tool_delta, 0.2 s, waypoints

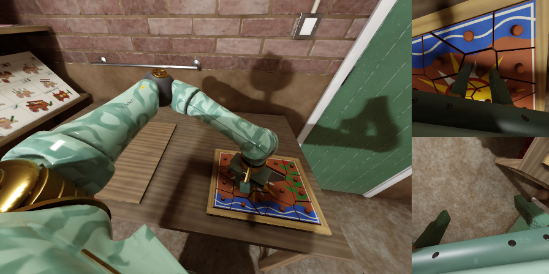R 468 284 -67, 0 100 1, -48 -1 88, 110. L 128 444 240, 0 100 0, -79 0 61, 32. Base. Head 37 42. Camera 1283, 0 67 74, 100 0 0

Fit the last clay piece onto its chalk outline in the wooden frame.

R500500500 L501503479 B500500500
